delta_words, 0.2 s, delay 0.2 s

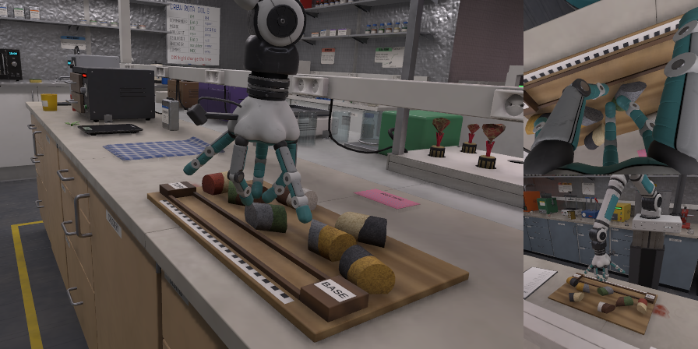R -1 189 614, -7 100 7, 63 -1 78, 20, tips 0 -18 146, 113 -37 129, 10 14 146, -11 14 146, -113 -37 129. Camera 275, 1 25 97, 100 -4 0

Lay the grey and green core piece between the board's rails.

R right 7 down 1 away 21 tipnear 2 ccw 12 tipright 2 open 35t500482500i500500500m512516500r489516500l500500500
